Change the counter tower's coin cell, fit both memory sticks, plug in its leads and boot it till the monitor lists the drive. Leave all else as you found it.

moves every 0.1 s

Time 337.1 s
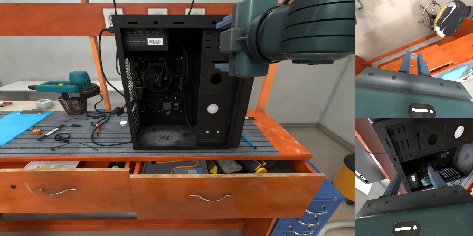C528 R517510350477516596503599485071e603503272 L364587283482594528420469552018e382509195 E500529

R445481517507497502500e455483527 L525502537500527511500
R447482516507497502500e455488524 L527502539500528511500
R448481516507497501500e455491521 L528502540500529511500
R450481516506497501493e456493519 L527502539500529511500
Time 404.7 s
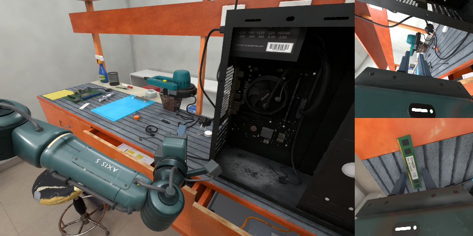C528 R660606330500600500445500417041e624542264 L501565346519498598501600502021e422538307 E500529

hold
R500500500500500500496
hold
R500500500500500500496
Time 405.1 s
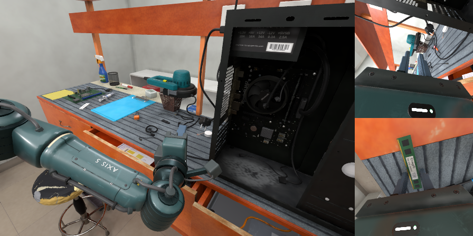C528 R660606330500600500445500417030e624542264 L501565346519498598501600502021e422538307 E500529

hold
R500500500500500500496
hold
R500500500500500500496
hold
R500500500500500500496
R500499500
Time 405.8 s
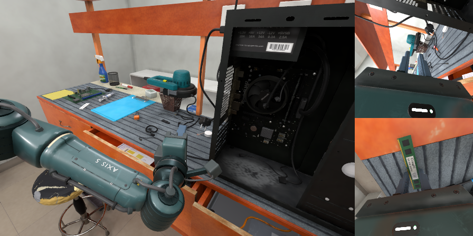C528 R660606330500600500445500417026e624542264 L501565346519498598501600502021e422538307 E500529

R500493500
R501484499
R506474496
R511466492
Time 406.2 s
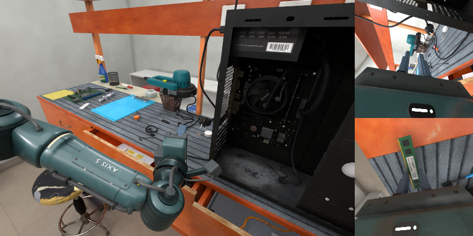C528 R661599329500600500445500417026e624540263 L501565346519498598501600502021e422538307 E500529

R514465486
R513469480
R502480474
R490489470
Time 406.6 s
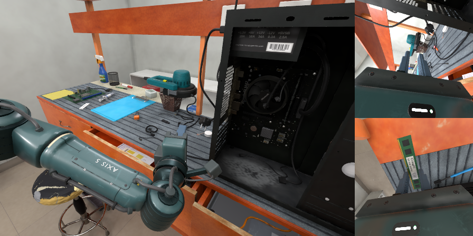C528 R665587321500600500445501417026e627538256 L501565346519498598501600502021e422538307 E500529

R486496474
R488499483
R494500492
hold
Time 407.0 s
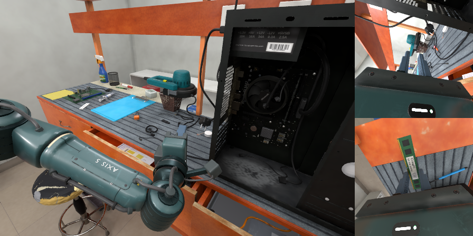C528 R661585312501600500445501417026e630542244 L501565346519498598501600502021e422538307 E500529

hold
R500501500
B500500499
B497502493
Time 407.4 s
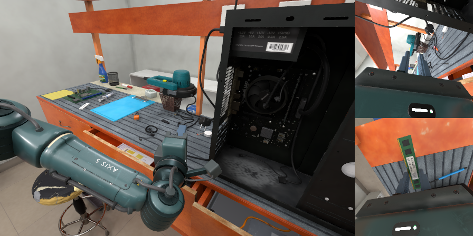C528 R661586312500600500445500417026e630542244 L501565346519498598501600502021e422538307 E500529

B493505482
B488508468
B484511455
B480514445
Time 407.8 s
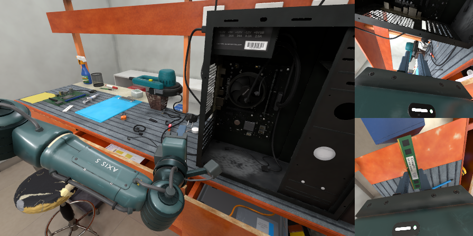C528 R661586312500600500445500417026e630542248 L501565346519498598501600502021e420538307 E500529

B477516436
B475518431
B473520426
B473520426
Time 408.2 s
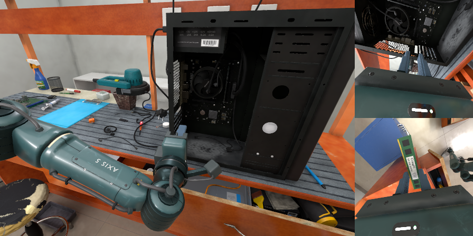C528 R661586312500600500445500417026e630542250 L501565346519498598501600502021e420538307 E500529

R499499500 B474519428
B476517432
B478515439
B481513448
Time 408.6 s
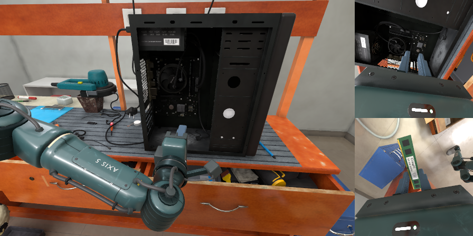C528 R660586312500600500445501417026e630542248 L501565346519498598501600502021e421538307 E500529

B485511459
B490508470
B494504483
hold
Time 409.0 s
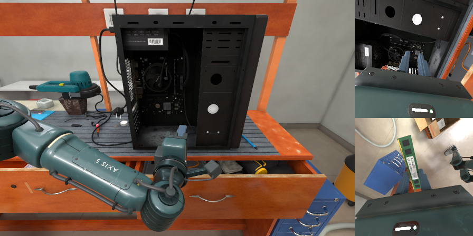C528 R660585312500600501445501417026e630542245 L501565346519498598501600502021e422538308 E500529

hold
hold
hold
hold
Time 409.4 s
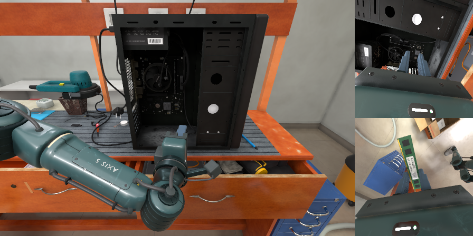C528 R660585312500600500445500417026e630542244 L501565346519498598501600502021e422538307 E500529

R489498503500499500500 L499499500e498495500
R476496507500498500500 L497498500499501500500e499491498
R462493512500496500500 L496498500e497488498
R452491515500495500500 L496499500e499490498
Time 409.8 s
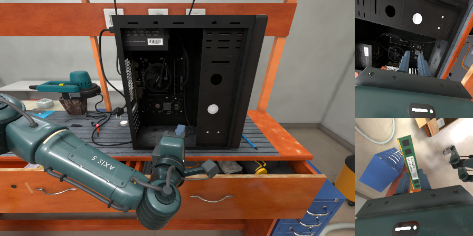C528 R648584316501600500449501414026e630542244 L500565346520499598501600501021e421535307 E500529

R445490517500495501500 L498499501e500494499
R442490518500495501500
R440489519500494501500
R441490518500494501500
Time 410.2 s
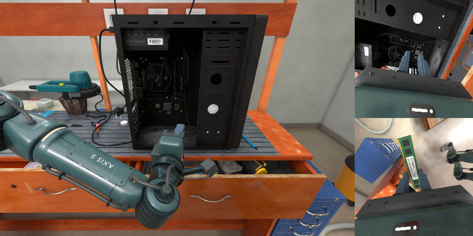C528 R623579324500600500456500410026e629539249 L499564347520499598501600501021e421534307 E500529

R442490518500494501500
R444490517500495500500e490485525
R443490517500495500500e487482527
R442489518500494501500
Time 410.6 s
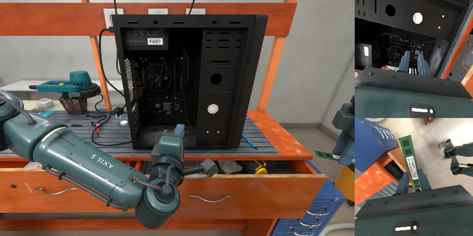C528 R598575331501600500463500407026e624532260 L499564347520499598501600501021e421534307 E500529

R441489519500494501500
R440490519500495500500
R443491517500495500500e474484533
R445490517500494501500e472485531
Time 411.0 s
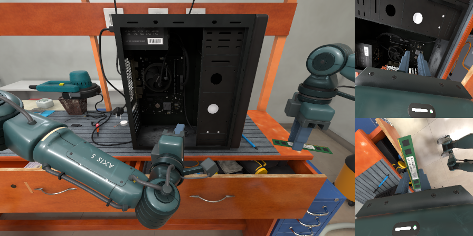C528 R572570339501600500472500404026e614525275 L499564347520499598501600501021e421534307 E500529

R445490517500494501500e468486531
R442490518501495500500e463487532
R442491517501496500500e461488529
R444493514500497501500e461491526
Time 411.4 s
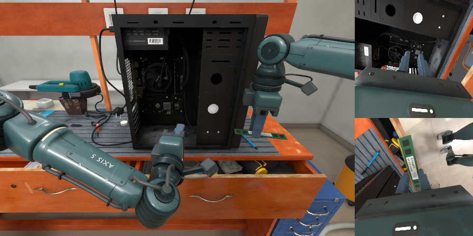C528 R547566346500600500479500402026e598519289 L499564347520499598501600501021e421534307 E500529

R443495511500498501500e459493524
R440496510e455495522
R439497509e451496520
R440497509e449498517
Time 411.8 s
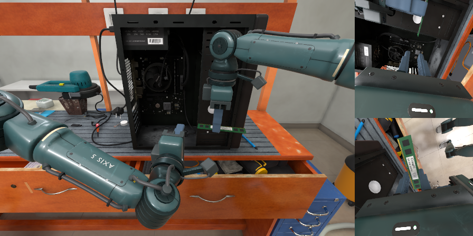C528 R520564351500600499480499402026e578517299 L499564347520499598501600501021e421534307 E500529

R442497509e447500514
R448498508e450502509
R459499506e459502505
R471499504
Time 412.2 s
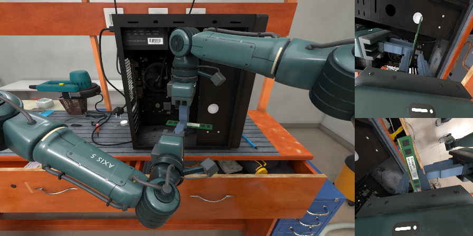C528 R500564354500600499480499402026e557518304 L499564347520499598501600501021e421534307 E500529

R485499503
hold
hold
hold
